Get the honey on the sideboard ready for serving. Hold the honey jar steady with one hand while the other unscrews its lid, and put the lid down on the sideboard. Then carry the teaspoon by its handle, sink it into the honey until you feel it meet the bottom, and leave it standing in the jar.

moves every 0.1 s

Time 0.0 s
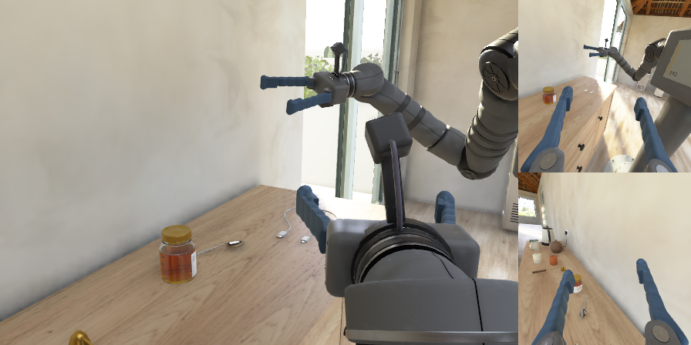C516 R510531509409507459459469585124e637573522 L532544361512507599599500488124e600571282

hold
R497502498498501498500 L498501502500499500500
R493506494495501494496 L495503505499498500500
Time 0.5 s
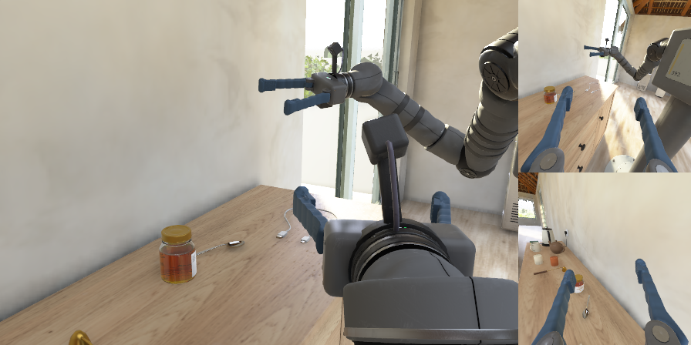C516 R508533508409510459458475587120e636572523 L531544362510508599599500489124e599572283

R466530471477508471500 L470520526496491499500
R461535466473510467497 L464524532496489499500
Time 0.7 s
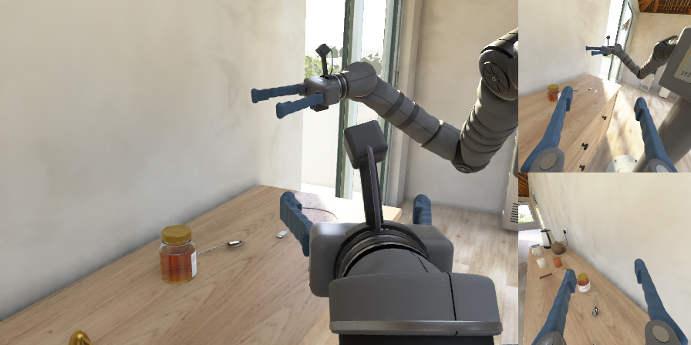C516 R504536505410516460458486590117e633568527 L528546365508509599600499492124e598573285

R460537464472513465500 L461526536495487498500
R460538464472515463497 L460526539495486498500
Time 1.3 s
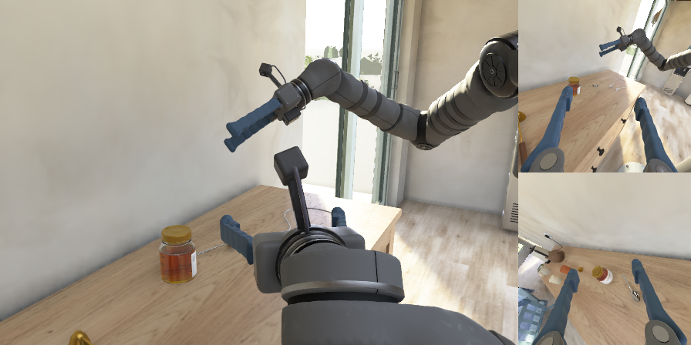C516 R484555487422552465493548587107e607555536 L508559384487518597599496514124e592577298

R473530471482524467497e435453506 L466524540494486499500
R476527475484524470500e440458500 L470522538495487499500
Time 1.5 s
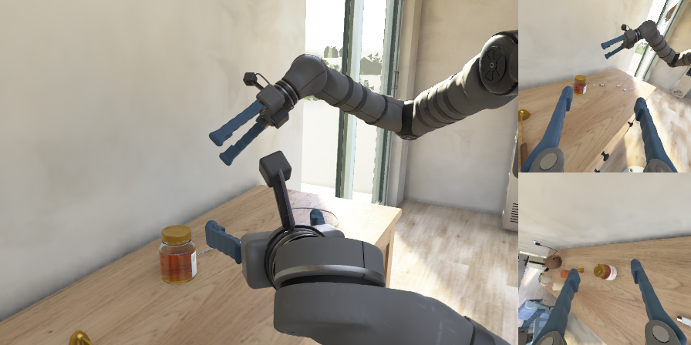C516 R479560481428562469514557581104e596548537 L503563391480521596598496521124e590578302

R480524479486524472496 L473521536495488499500
R481522479487526472500 L474522538495487499500
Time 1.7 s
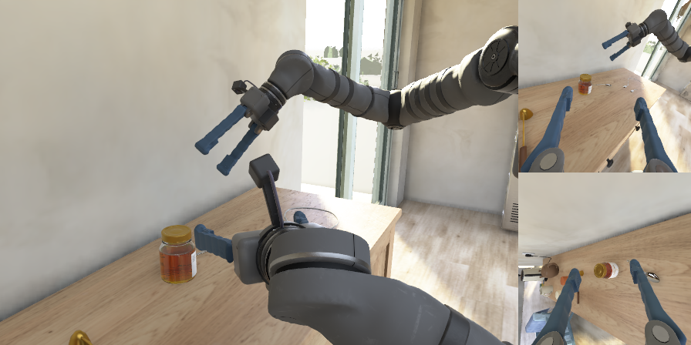C516 R477563478433569471529559575100e587543537 L499566395476523594596496526124e588579307

R480521476488528471497 L474524541494486498500e494509535
R480520472489531470500 L473527544494485498500
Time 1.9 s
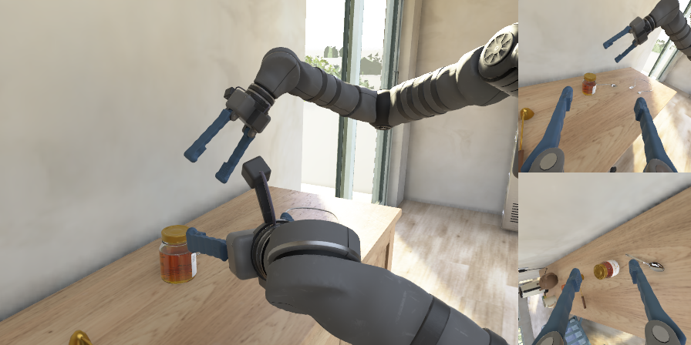C516 R473567475443578476553558562097e578544532 L494570403468527591594496534124e587581312

R481518471491533470497e433495455 L474529546494484498500
R483514470493535470500e436481457 L474531546494484498500
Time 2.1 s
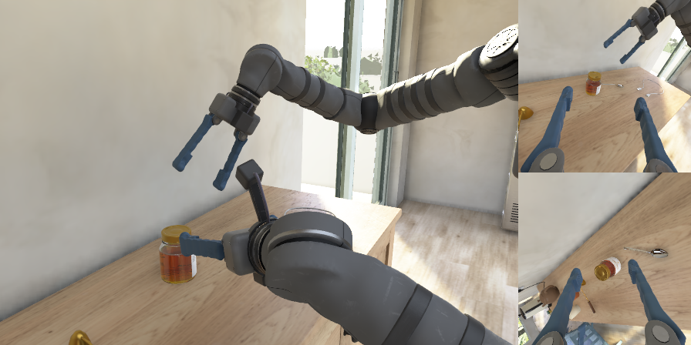C516 R470571470453586480571551548094e567544525 L490575410461530587591496542124e586582318

R484511472495536471496e440468458 L475532546493484498500
R485507473498537473500e443461457 L475534544493483498500
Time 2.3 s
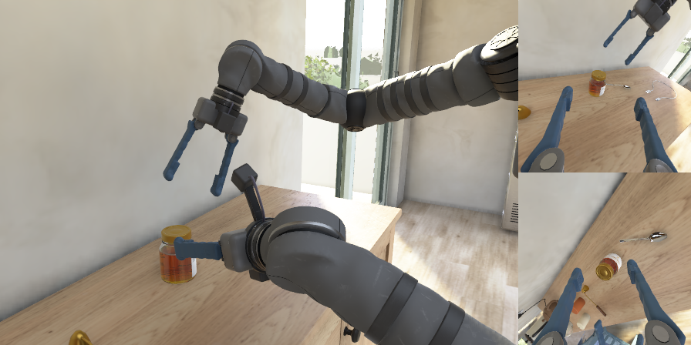C516 R467573465464592485587539531090e557540518 L486580417455533583587496549124e586583325

R486504475500538474497e447456454 L476536544493483498500
R488501476502538475500e451454451 L478535541494484499500
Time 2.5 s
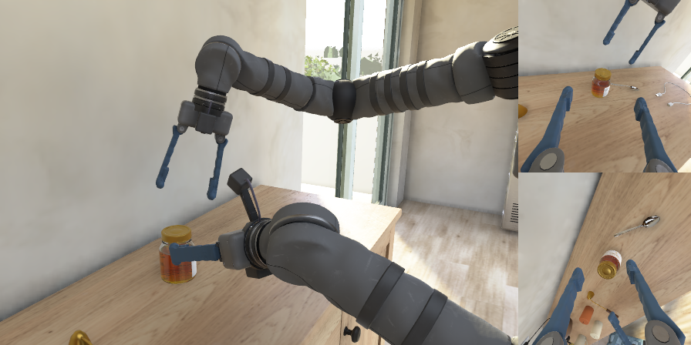C516 R465574461476597490596525512087e548534511 L482585424448537577582497557124e585584333

R489498478504537477500e456453448 L481532538494486499500
R491497482504531481500e466462453 L485526530495489499500e499497535
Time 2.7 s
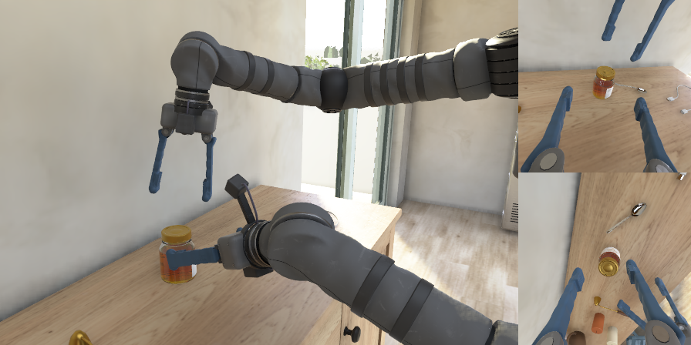C516 R463575458488599495599512492087e541527503 L479590430443539572578499563124e586584341

R493496486504523487500e476471462 L489519522496491499500e497495523
R496497492502514492500e487483476 L493512512
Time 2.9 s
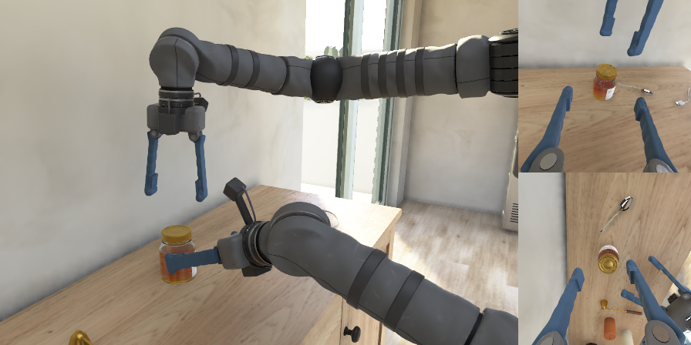C516 R462574455497600499597503477087e536521496 L477594435439541568575500567124e585583346

L497506506
hold
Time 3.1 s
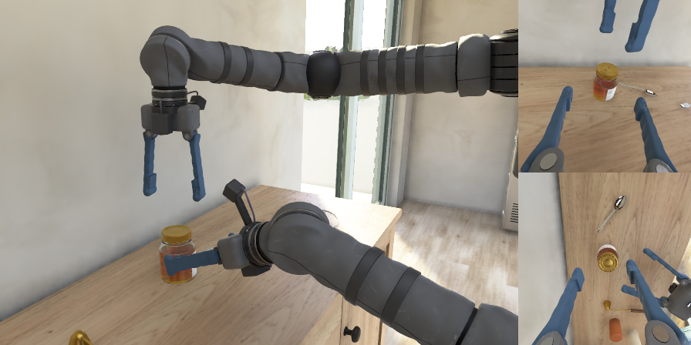C516 R461574454500600500596500472087e535519493 L476595436438542566573500568124e585583347

hold
hold
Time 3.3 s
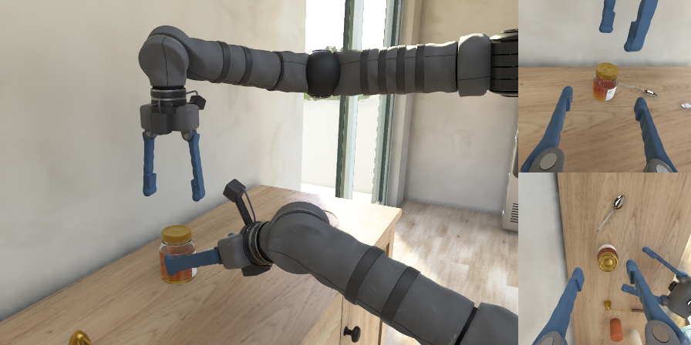C516 R461574454500600500596500471087e534519493 L476595436438542566573500569124e585583347

R500502500500504500500 L496503504501500500500e496497499
R500504499500510500500 L491507509502500502500e492493500
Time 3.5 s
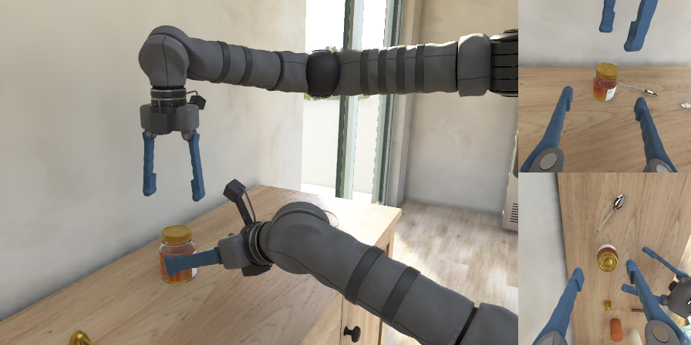C516 R461574454500600500596500471087e534519493 L476595436438542566573500569124e585583347

R501508497500521500500e500504500 L482515518504500503500
R501511496500532500500e500505500 L475521526506500505493
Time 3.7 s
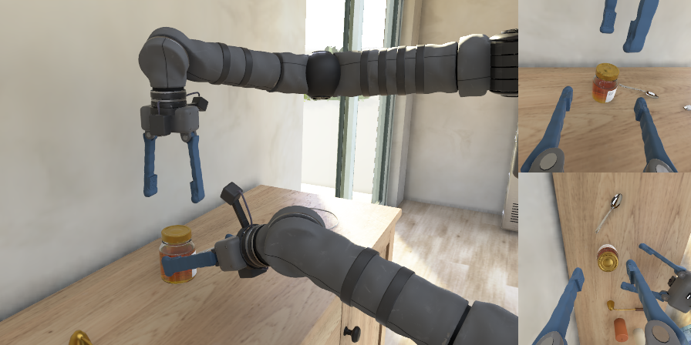C516 R461574454500600500593500463087e534520493 L474597438437540567573500569124e583581348

R502514495500541500500 L472524531506500505500e479476525
R501515495500545501500e500508499 L472522531506500505500e471467524
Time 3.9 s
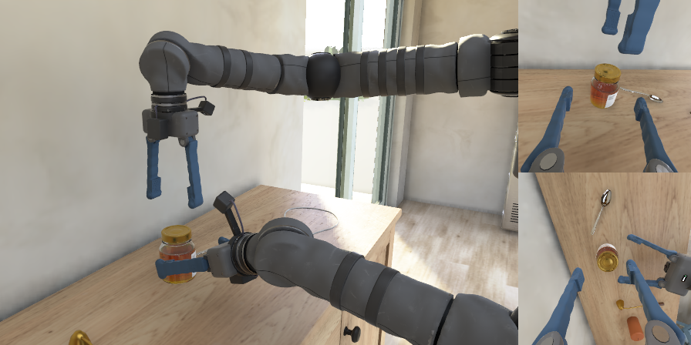C516 R462576453500600500583500445087e534521493 L469601444437536568573499568122e580578352

R501512496500535500500e500505499 L478516521504499504500e472468513
Le478475502
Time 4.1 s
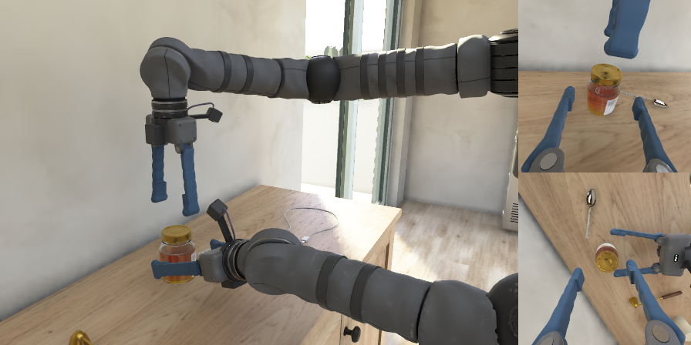C516 R462578452500600500572500430087e535522492 L466603448436533570574499568117e575572355

R500503499500509500500 Le484484493
Le487488490
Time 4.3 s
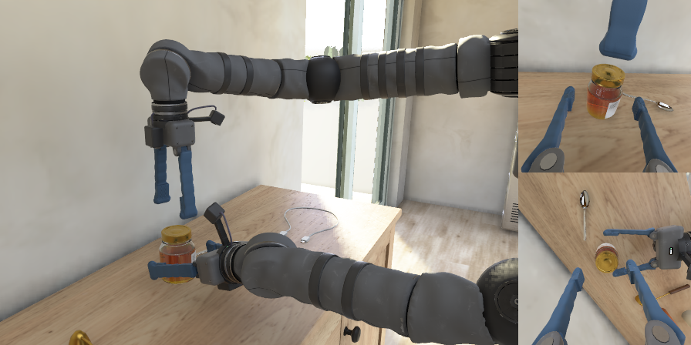C516 R462579452500600500564500423087e534522492 L464605449435531569573499569117e572569354

R500501499500504500500 L497501502500500500485
R500503499500510500500 L495502506
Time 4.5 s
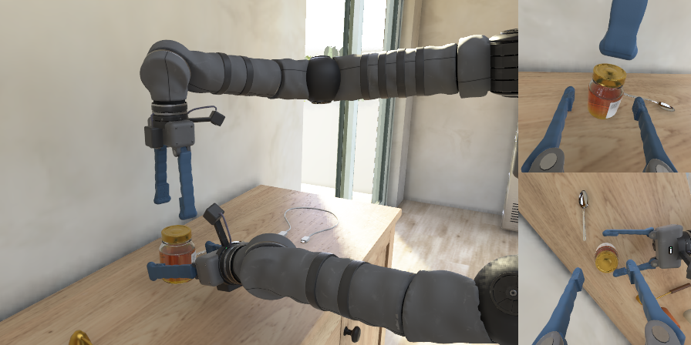C516 R462580452500600500562500422087e534522492 L464605449435531569573499569117e571568353

R501506498500517500500 L491504509
R501507498500521500500 L489504510
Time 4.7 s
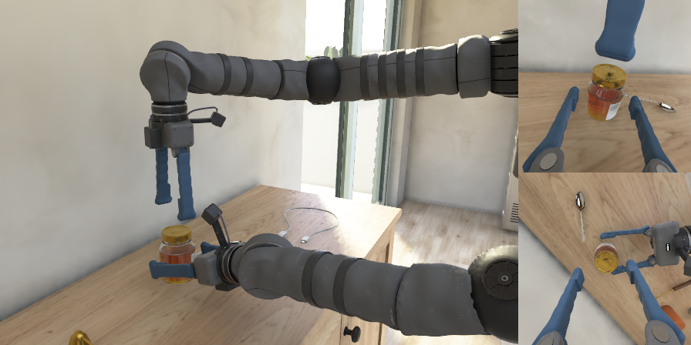C516 R462580451500600500556500417087e534523492 L463605450435531569573499569102e569565355

R501506498500517500500 L490503508e492481521
R500503498500511500500 L493501505e493485512
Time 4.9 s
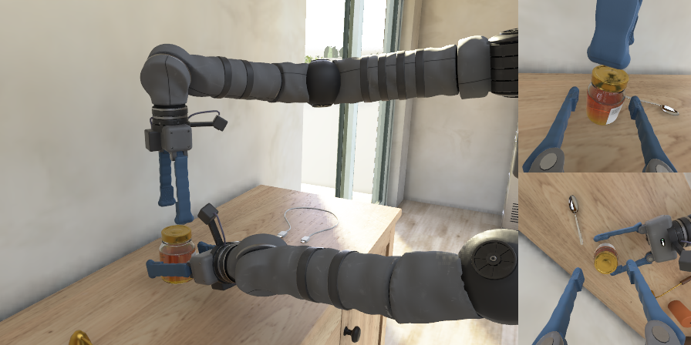C516 R462581451500600500546500411087e535524492 L461606452435531569573499569102e568562359

Le492487503
Le493490499
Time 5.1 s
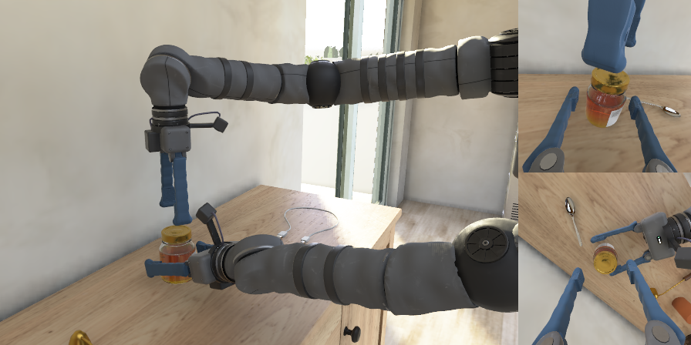C516 R462582451500600500543500410087e534524491 L460606452435531569573499569102e567560360

R500501500
Le495493498
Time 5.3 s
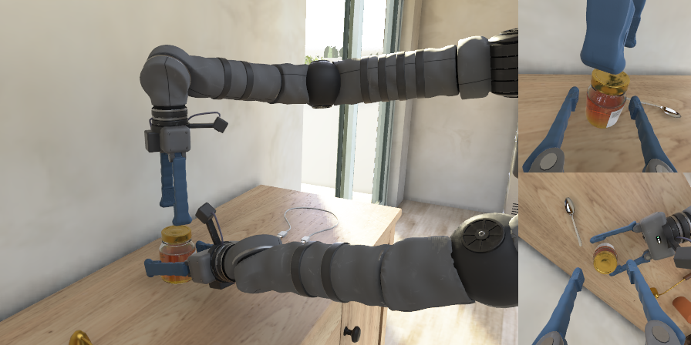C516 R462582451500600500542500409087e534524491 L460606452435531569573499569102e566559359

hold
L500500500
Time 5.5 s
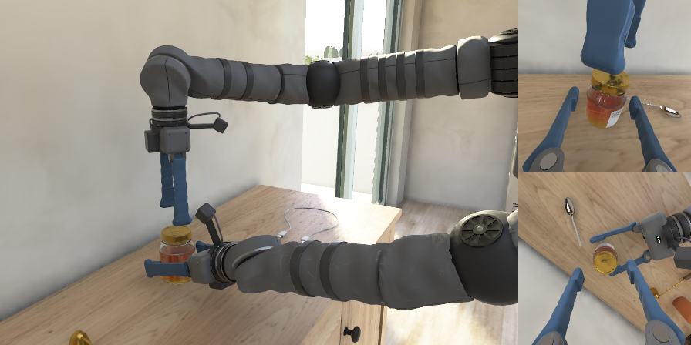C516 R462582451500600500542500409087e534524491 L460606452435531569573499569102e565558359

Le497496498
hold
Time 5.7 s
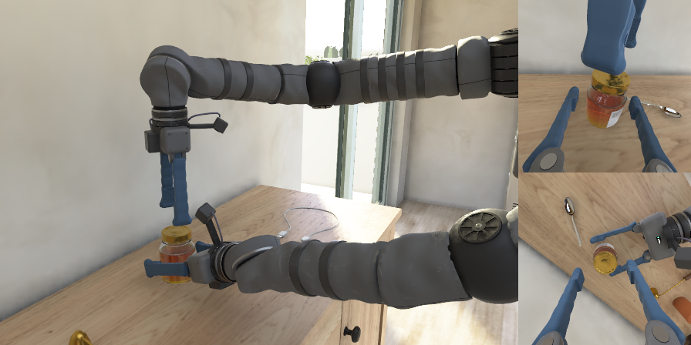C516 R462582451500600500542500409087e534524491 L460606452435531569573499569102e565557359

hold
Le498497499
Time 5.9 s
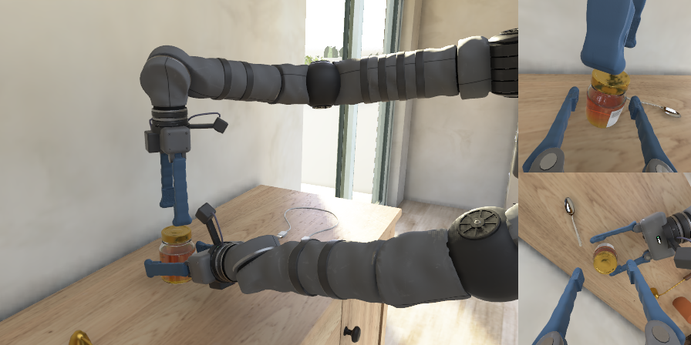C516 R462582451500600500542500409087e534524491 L460606452435531569573499569102e564557359

R500500500500501500500 L499500501500500501494
R500502500500506500500 L497500503
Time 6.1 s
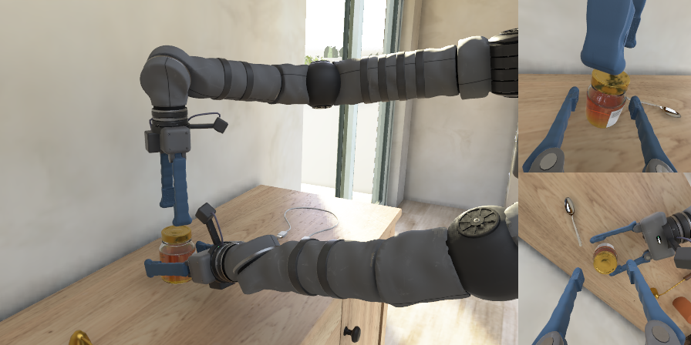C516 R462582451500600500542500409087e534524491 L460606452435531569573500569102e564556359

R500503499500508500500 L497501504e501496514
R500503499500507500500 Le500495512
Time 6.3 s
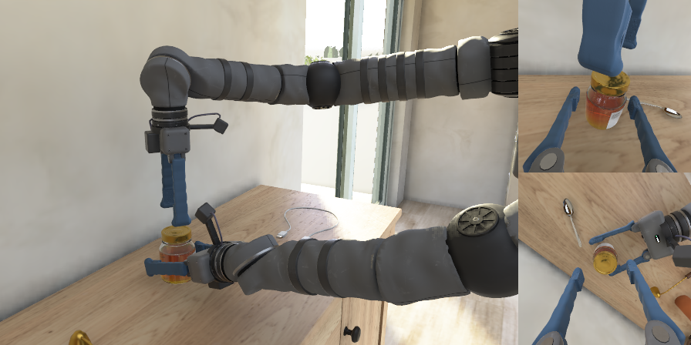C516 R462582451500600500540500408087e534525491 L460606453435531569573500569098e565556361

L498501501
hold
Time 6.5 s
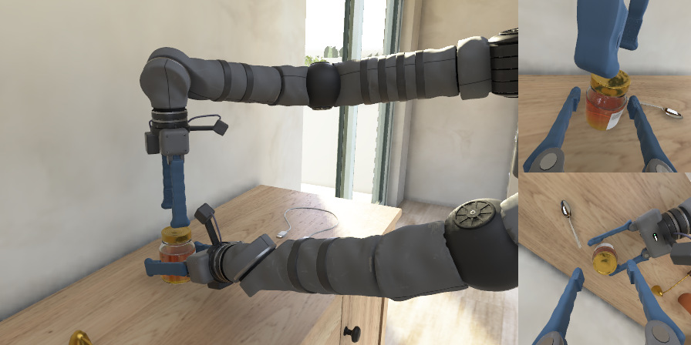C516 R462583451500600500536500407087e534525491 L459606453435531569573500569096e565556362

hold
hold
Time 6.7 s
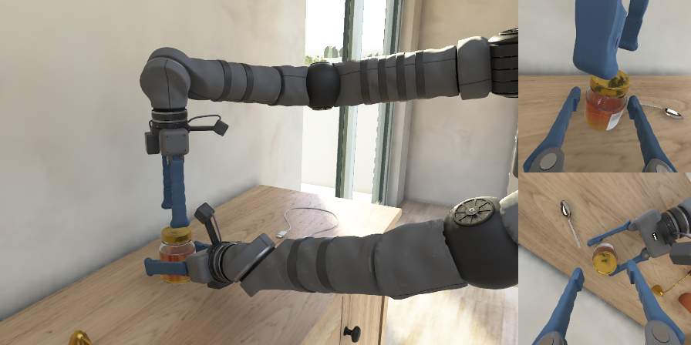C516 R462583451500600500535500406087e534525491 L459606453435531569573500569096e565555363

hold
Le497495499
hold
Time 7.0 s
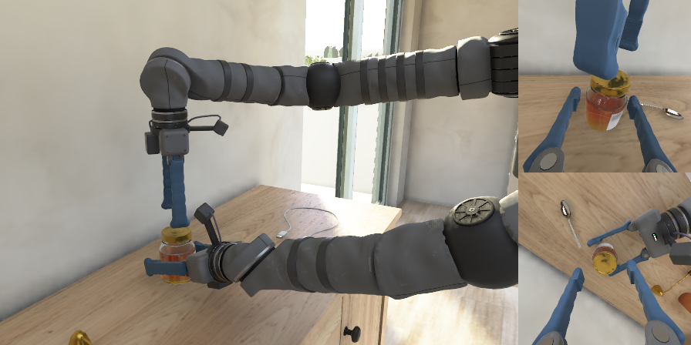C516 R462583451500600500535500406087e534525491 L459606453435531569573500569096e565555363

L500501500500500500460
L499501500500500499460
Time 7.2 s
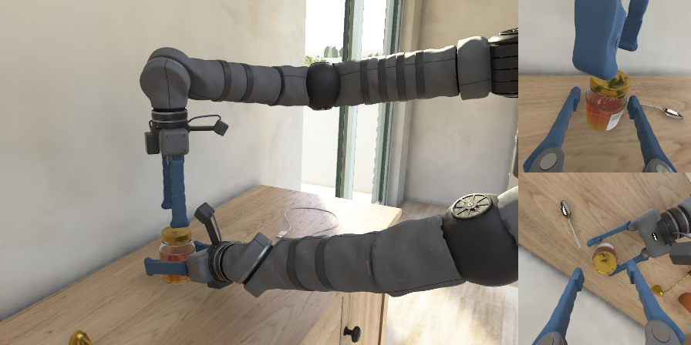C516 R462583451500600500535500406087e534525491 L459606453435531569573500569096e564554362

L499500501500500500460
hold
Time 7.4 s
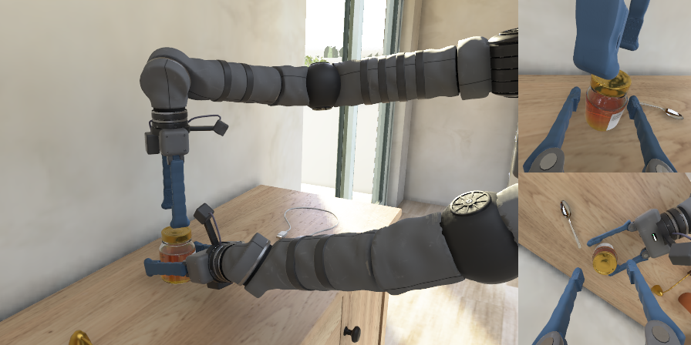C516 R462583451500600500535500406087e534525491 L459606454435531569573500569096e564554363

hold
L500501500500500500467
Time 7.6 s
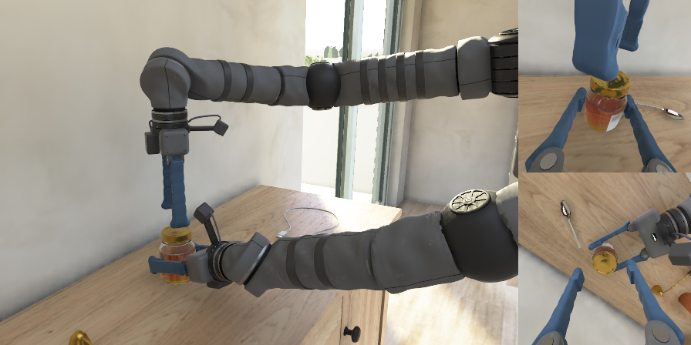C516 R462583451500600500535500406087e534525491 L459606454435531569573500569066e564554363

hold
hold
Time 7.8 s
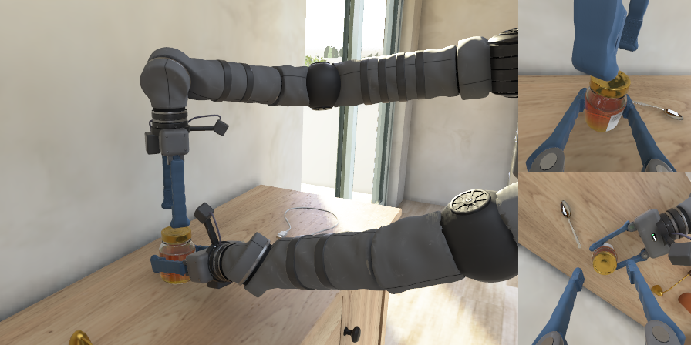C516 R462583451500600500535500406087e534525491 L459606454435531569573500569065e564554364

hold
hold
R500503500
